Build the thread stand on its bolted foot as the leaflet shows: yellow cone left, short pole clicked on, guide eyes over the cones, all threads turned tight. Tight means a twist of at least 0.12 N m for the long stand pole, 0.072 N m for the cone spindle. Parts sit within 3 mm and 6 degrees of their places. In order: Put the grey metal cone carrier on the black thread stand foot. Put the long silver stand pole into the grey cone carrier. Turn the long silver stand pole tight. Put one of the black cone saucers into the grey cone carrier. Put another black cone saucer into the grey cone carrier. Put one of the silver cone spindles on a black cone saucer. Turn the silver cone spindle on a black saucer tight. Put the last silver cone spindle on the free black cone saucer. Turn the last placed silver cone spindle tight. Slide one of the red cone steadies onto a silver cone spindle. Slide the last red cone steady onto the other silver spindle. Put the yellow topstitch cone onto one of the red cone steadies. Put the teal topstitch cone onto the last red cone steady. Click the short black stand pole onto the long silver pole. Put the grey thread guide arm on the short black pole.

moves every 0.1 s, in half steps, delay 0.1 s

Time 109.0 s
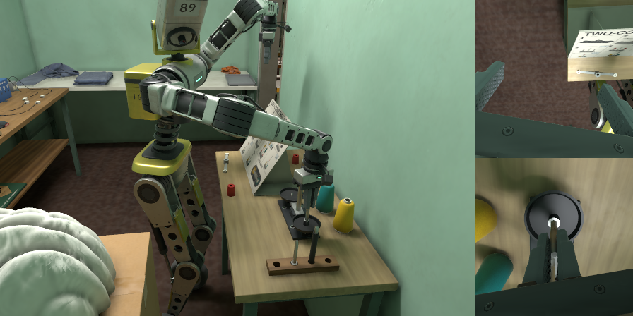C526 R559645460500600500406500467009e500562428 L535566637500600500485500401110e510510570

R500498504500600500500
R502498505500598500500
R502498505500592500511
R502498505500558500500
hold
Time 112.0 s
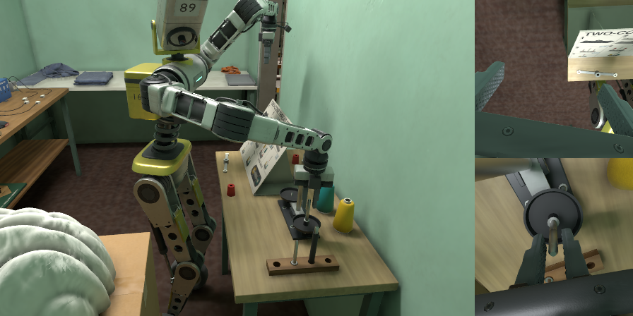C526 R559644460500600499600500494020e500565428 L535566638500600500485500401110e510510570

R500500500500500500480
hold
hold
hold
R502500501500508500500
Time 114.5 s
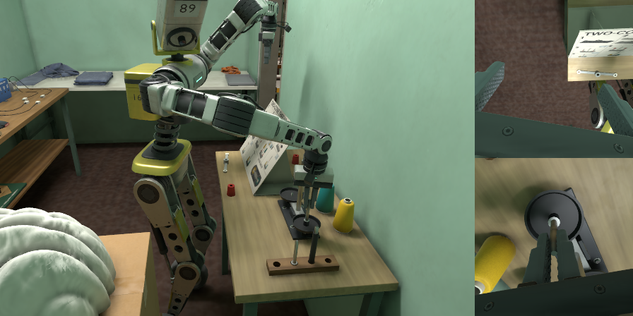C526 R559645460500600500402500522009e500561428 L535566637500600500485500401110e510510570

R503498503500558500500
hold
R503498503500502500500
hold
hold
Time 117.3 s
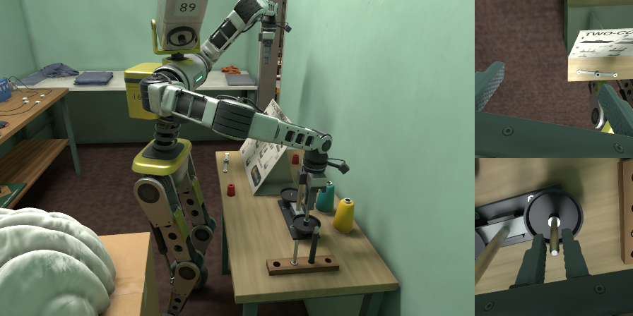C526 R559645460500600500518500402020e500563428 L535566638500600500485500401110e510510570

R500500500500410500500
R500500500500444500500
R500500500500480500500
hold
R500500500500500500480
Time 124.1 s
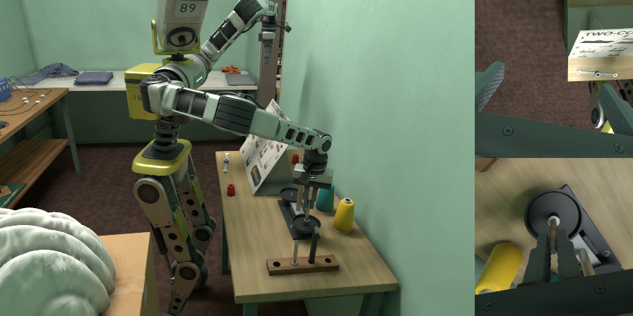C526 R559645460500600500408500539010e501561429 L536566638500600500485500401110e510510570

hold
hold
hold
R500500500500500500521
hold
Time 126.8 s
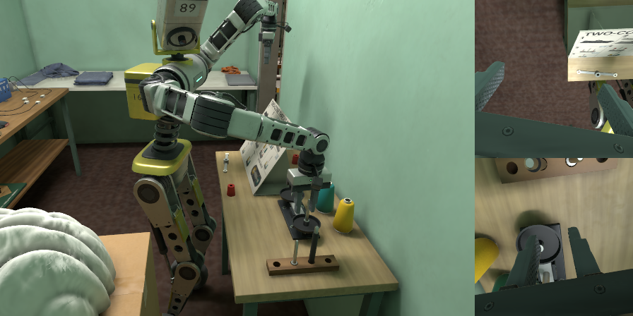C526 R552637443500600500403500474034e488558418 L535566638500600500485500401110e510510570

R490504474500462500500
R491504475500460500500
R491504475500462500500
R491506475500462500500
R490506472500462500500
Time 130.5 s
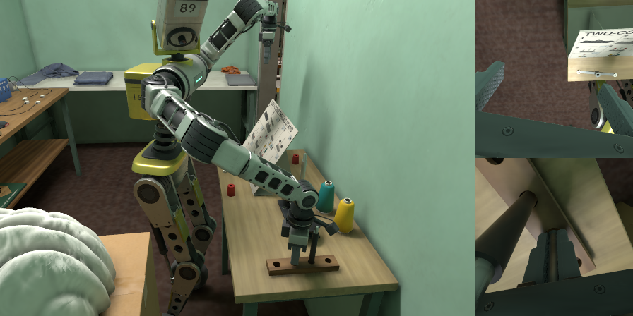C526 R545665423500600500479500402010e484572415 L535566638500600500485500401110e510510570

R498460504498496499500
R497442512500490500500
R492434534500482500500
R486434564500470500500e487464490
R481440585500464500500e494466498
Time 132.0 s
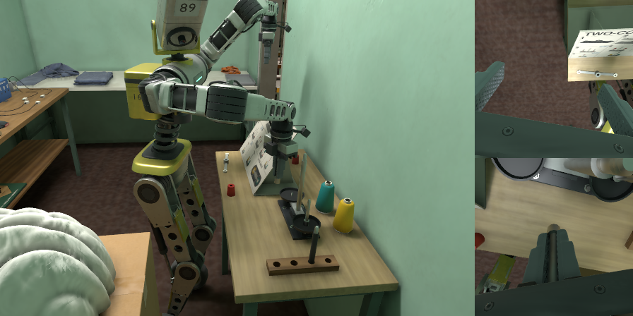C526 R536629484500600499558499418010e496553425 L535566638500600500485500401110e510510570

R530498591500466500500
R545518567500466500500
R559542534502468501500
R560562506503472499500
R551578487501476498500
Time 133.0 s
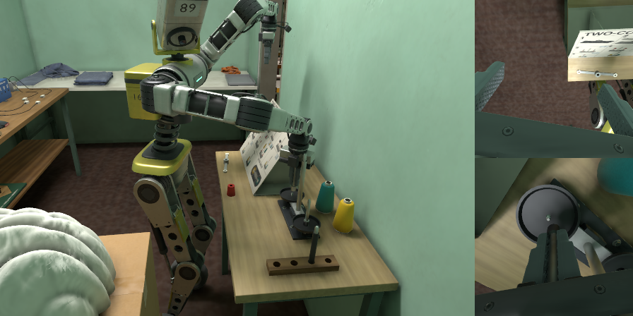C526 R554648499500600500586500449010e512566447 L535566638500600500485500401110e510510570

hold
R500500500
R500502504
R499506513
R497510516
R499514513
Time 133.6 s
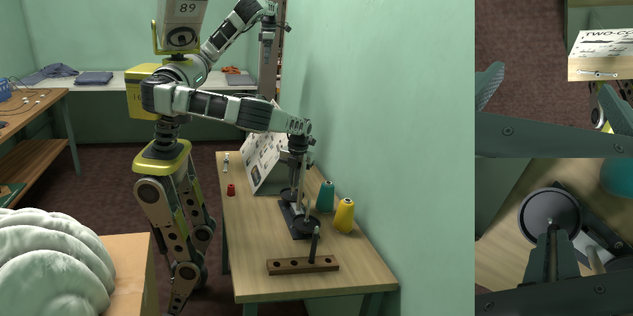C526 R554649501500600500586500449010e513567447 L535566638500600500485500401110e510510570

R500516504
R499518502
R500520500
R500520500
R500516500
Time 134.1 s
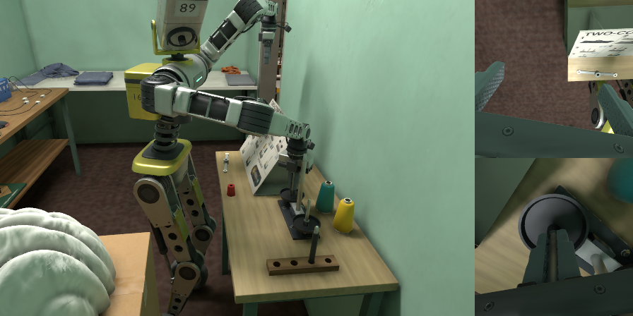C526 R554654502500600500586500449010e513570449 L535566638500600500485500401110e510510570

hold
hold
R500504500500540500500e501496503
R498504499500582500500
R498504499500598500500
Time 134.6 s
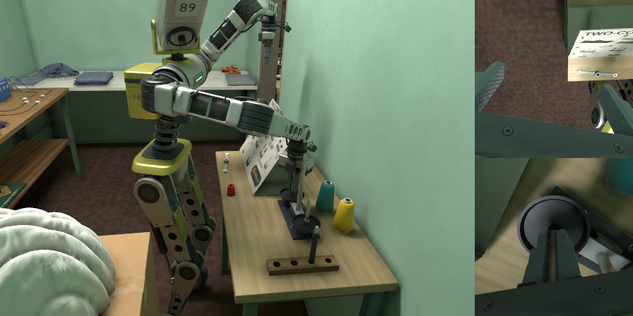C526 R554655502500600500574500433010e514570450 L535566638500600500485500401110e510510570

R498504499500598500500
R498504499500598500500
R498504499500598500500
R498504499500600500500e500498500
R498504499500600500500
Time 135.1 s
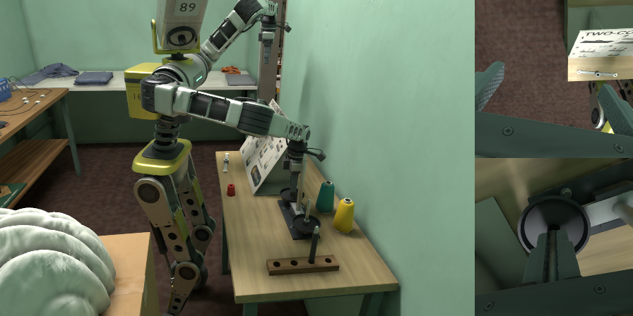C526 R554655502500600500491500400010e513571450 L535566638500600500485500401110e510510570

R500504500500598500500
R500504500500592500511
R500504500500558500500
R500502500500514500500
R500500500500458500500
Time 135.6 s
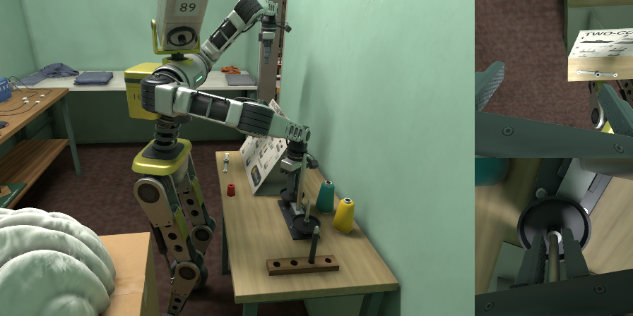C526 R554656502500600500428500431021e514571450 L536566638500600500485500401110e510510570

R500500500500414500500
R500500500500398500500
R500500500500396500500e503494503
R500500500500394500500
R499498502500394500500
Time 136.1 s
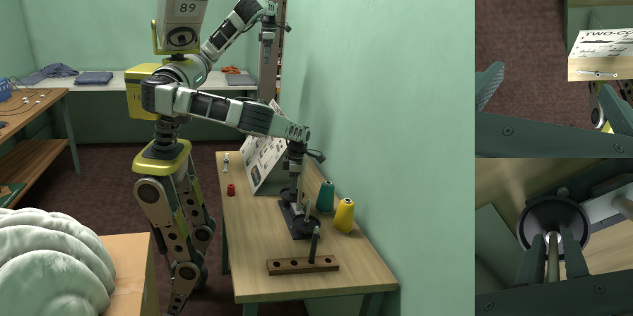C526 R554656502500600500501500400021e514571450 L535566638500600500485500401110e510510570

R498498499500394500500
R500500500500394500500
R500502500500394500500
R500500500500394500500
R500500500500394500500
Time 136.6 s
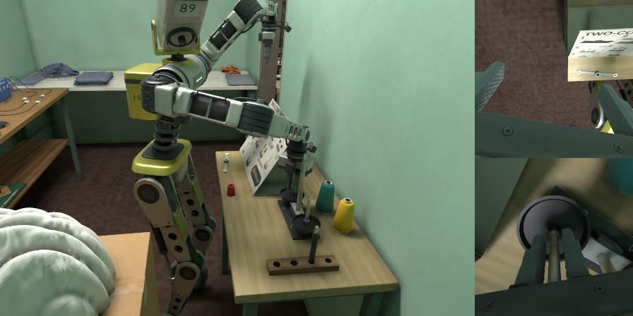C526 R554656502500600500585500448021e514571450 L536566638500600500485500401110e510510570

R500500500500402500500
R500500500500438500500
hold
hold
R500500500500500500480
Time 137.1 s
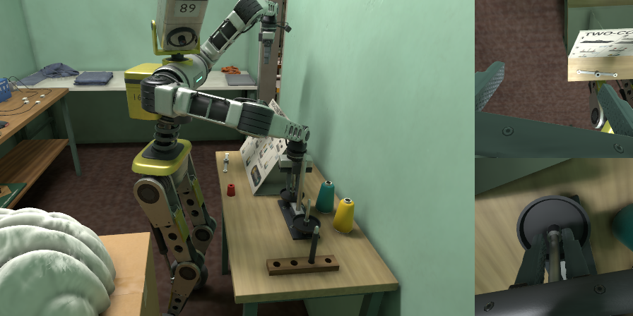C526 R554656502500600500600500503021e513571450 L535566638500600500485500401110e510510570

hold
R500500500
hold
R500500500500508500500
R500500500500544500500e500494500
R500500500500584500500
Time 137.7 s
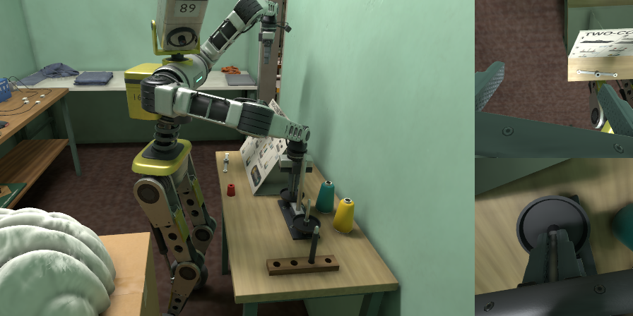C526 R554656502500600500600500500010e513571450 L535566638500600500485500401110e510510570

R500500500500602500500
R500500500500606500500
R500500500500606500500
R500500500500606500500e500496500
R500500500500606500500
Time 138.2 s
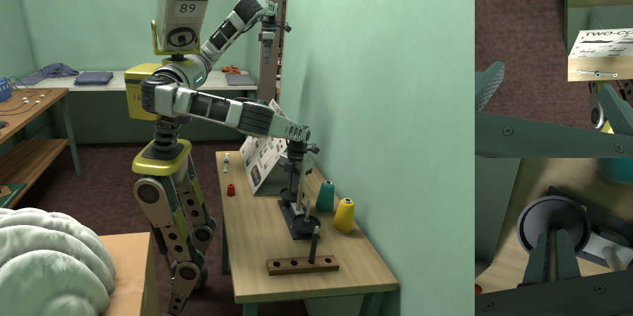C526 R554656502500600500562500421010e514571450 L535566638500600500485500401110e510510570

R500500500500606500500
R500500500500606500500
R500500500500606500500
R500500500500606500500
R500500500500598500511e500494500
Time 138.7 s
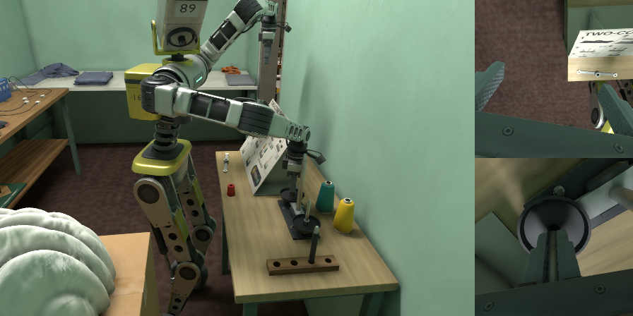C526 R554656502500600500467500406010e514571450 L535566638500600500485500401110e510510570

R500500500500562500500
hold
hold
R500500500500492500500
R500500500500456500500
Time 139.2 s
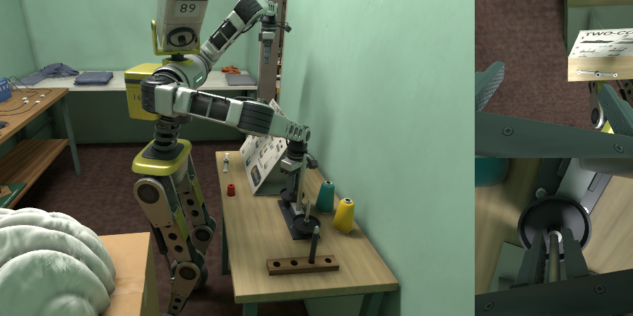C526 R554656502500600500427500431021e514570450 L535566638500600500485500401110e510510570

R500500500500416500500
R498500499500398500500
R500500500500394500500
R500500500500394500500
R500500500500394500500
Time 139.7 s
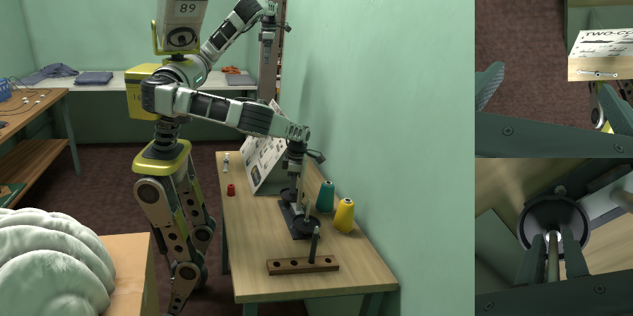C526 R554656502500600500492500400021e514571450 L535566638500600500485500401110e510510570

R500500500500394500500
R500500500500394500500e501494503
R500500500500394500500
R502500501500394500500
R500502500500394500500
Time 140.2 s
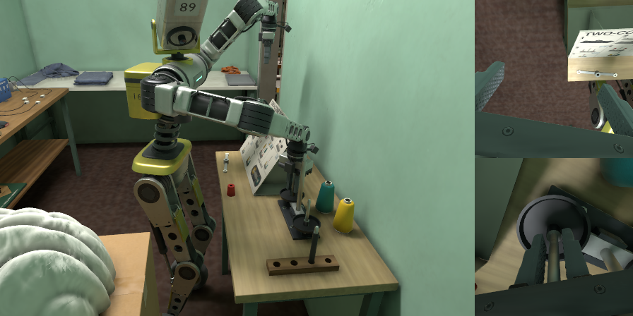C526 R554656502500600500580500439021e514570450 L535566638500600500485500401110e510509570

R500500500500402500500
R500500500500438500500
hold
hold
R500500500500500500480
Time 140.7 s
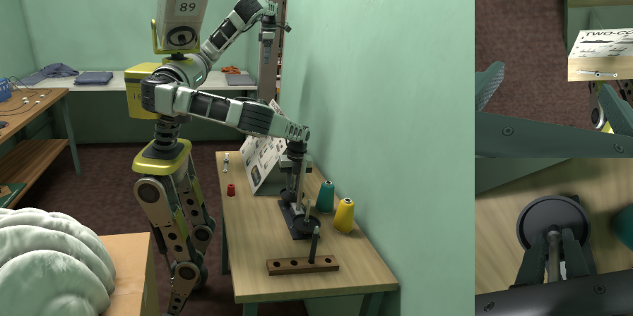C526 R554656502500600500600500503021e514571450 L535566638500600500485500401110e510510570

hold
hold
hold
R500500500500508500500
R500500500500546500500
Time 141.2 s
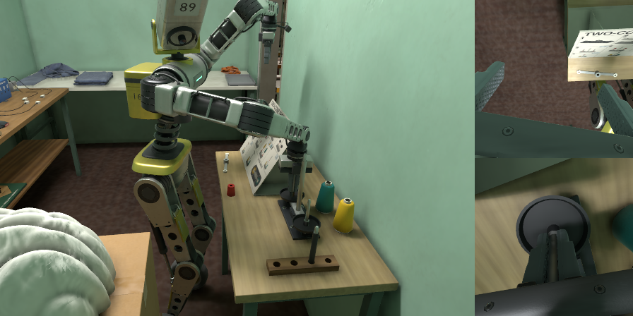C526 R554656502500600500600500503010e514571450 L536566638500600500485500401110e510510570

R500500500500584500500
R500500500500602500500e500496500
R500500500500606500500
R500500500500606500500
R500500500500606500500
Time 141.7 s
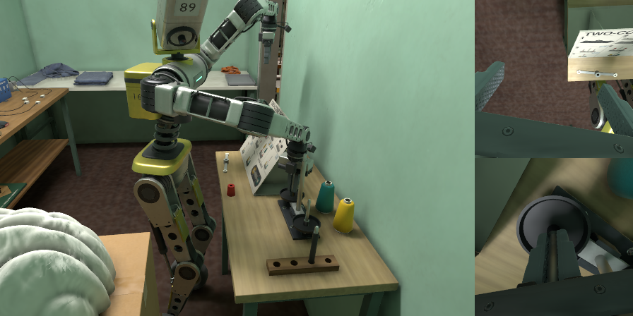C526 R554656502500600500576500435010e514571451 L535566638500600500485500401110e510510570

R500500500500606500500
R500500500500606500500
R500500500500606500500e503494503
R500500500500606500500
R500500500498606499500
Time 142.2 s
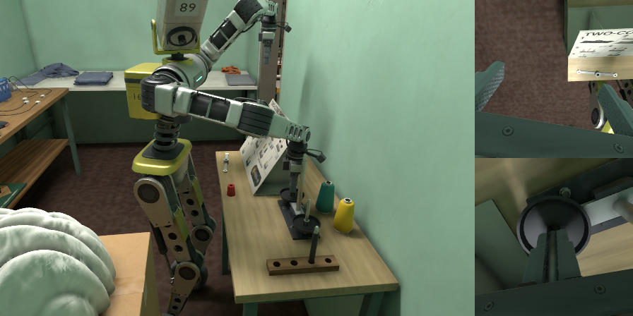C526 R554656502500600500486500401010e514571450 L535566638500600500485500401110e510510570

R500500500498598499511
R500500500498562499500
hold
R500500500500502500500
hold
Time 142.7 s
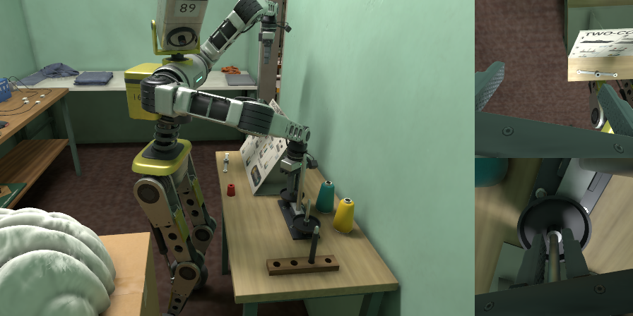C526 R554656502500600500427500431021e514571451 L535566638500600500485500401110e510510570

hold
hold
R500500500500456500500
R500500500500410500500
R500500500500396500500
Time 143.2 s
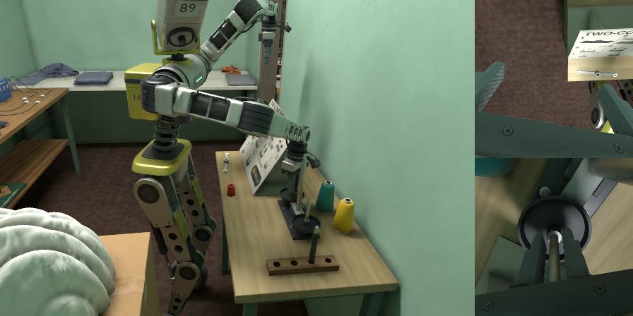C526 R554656502500600500445500416021e514571450 L535566638500600500485500401110e510510570

R500500500500394500500
R500500500500394500500
R500500500500394500500
R500500500500394500500
R500500500500394500500e500494500
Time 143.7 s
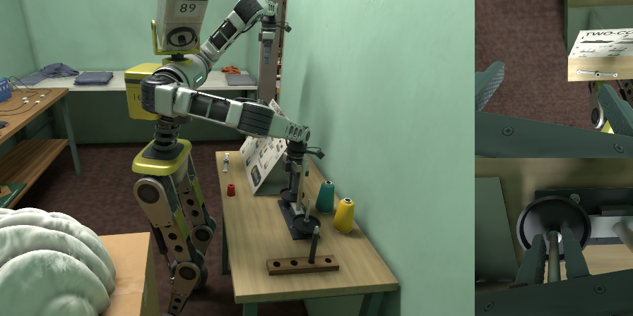C526 R554656502500600500541500409021e514571450 L535566638500600500485500401110e510510570

R500500500500394500500
R500498500500394500500
R500500500500394500500
R500500500500402500500
R500500500500440500500
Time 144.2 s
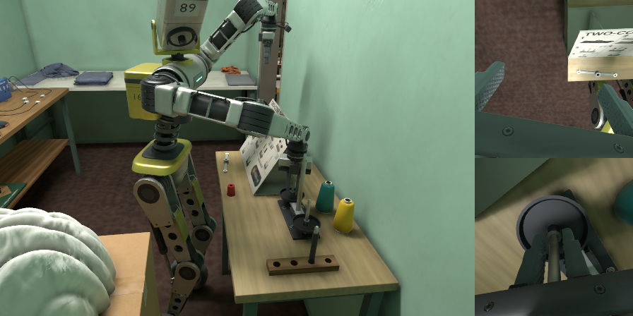C526 R554656502500600500599500485021e514571450 L535566638500600500485500401110e510510570

R500500500500478500500
hold
R500500500500500500480
hold
hold
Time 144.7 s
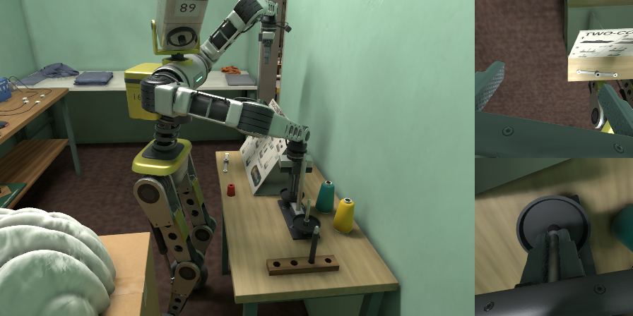C526 R554656502500600500600500503010e514571450 L535566638500600500485500401110e510510570

hold
R500500500500508500500
R500500500500546500500
R500500500500584500500
R500500500500602500500e500496500
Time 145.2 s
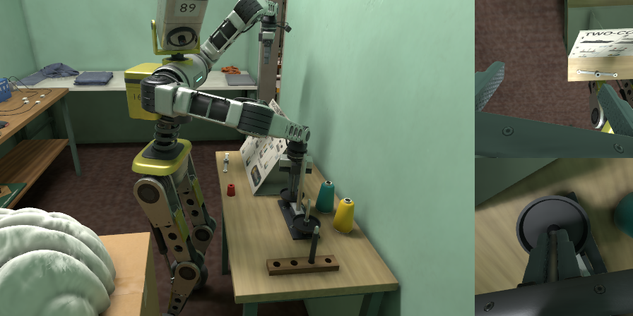C526 R554656502500600500598500479010e514571450 L535566638500600500485500401110e510510570

R500500500500606500500
R500500500500606500500
R500500500500606500500
R500500500500606500500
R500500500500606500500e500496500
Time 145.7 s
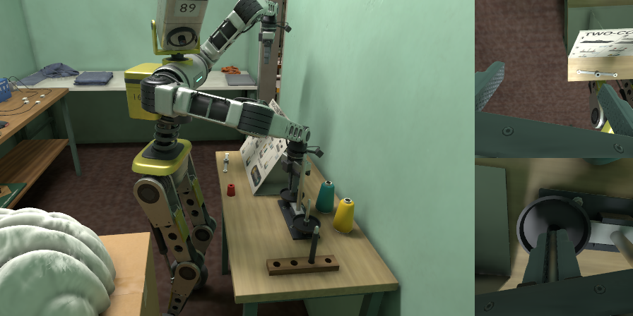C526 R554656502500600500536500407010e514571450 L535566638500600500485500401110e510510570

R500500500500606500500
R500500500500606500500
R500500500500606500500
R500500500500598500511
R500500500500562500500
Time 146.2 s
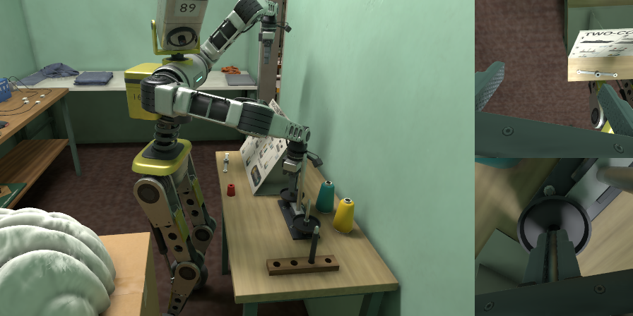C526 R554656502500600500441500419010e514571450 L535566638500600500485500401110e510510570

hold
hold
R500500500500492500500
R500500500500456500500
R500500500500416500500
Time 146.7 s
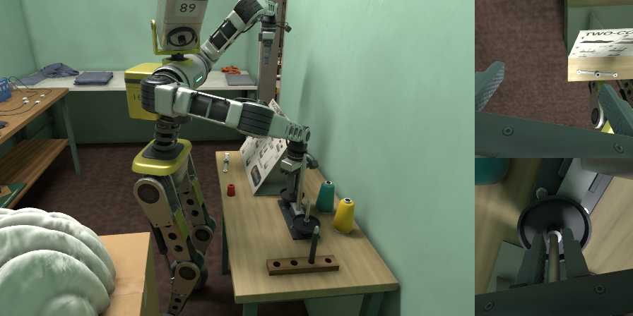C526 R554656502500600500432500427021e513571450 L535566638500600500485500401110e510510570

R500500500500398500500e500494500
R500500500500394500500
R500500500500394500500
R500500500500394500500
R500500500500394500500
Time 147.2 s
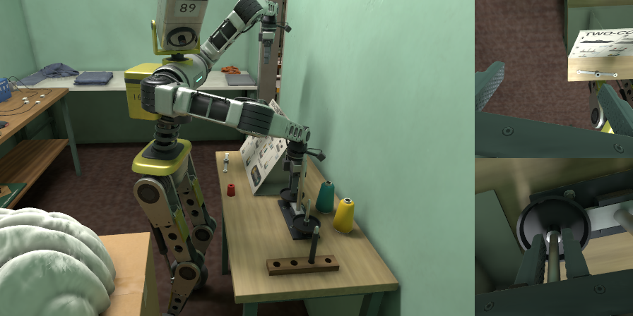C526 R554656502500600500521500402021e514571450 L535566638500600500485500401110e510510570

R500500500500394500500
R500500500500394500500
R500500500500394500500e500494500
R500500500500394500500
R500500500500402500500
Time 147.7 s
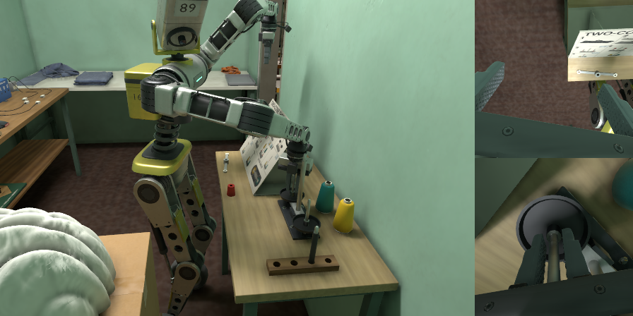C526 R554656502500600500594500466021e514571450 L535566638500600500485500401110e510510570

R500500500500438500500
R500500500500478500500
hold
R500500500500500500480
hold
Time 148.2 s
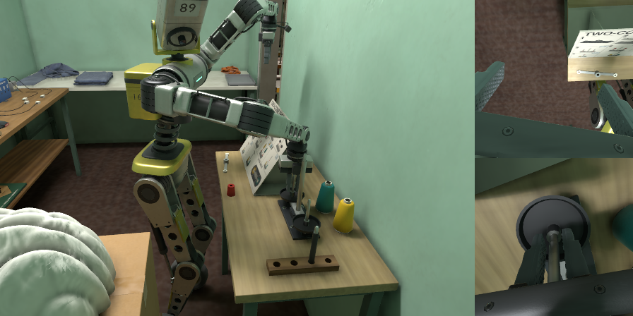C526 R554656502500600500600500503021e514571450 L535566638500600500485500401110e510510570

hold
hold
R500500500500508500500
R500500500500546500500
R500500500500584500500
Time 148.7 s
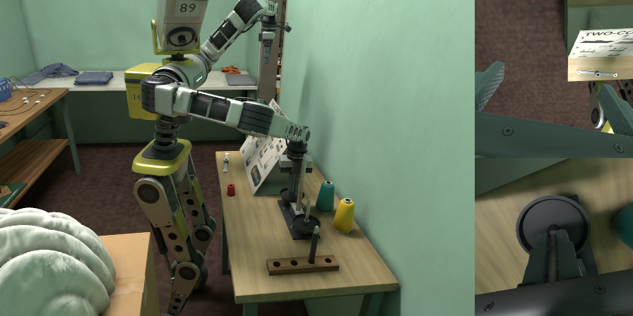C526 R554656502500600500600500496010e514571450 L535566638500600500485500401110e510510570

R500500500500602500500
R500500500500606500500e500496500
R500500500500606500500
R500500500500606500500
R500500500500606500500
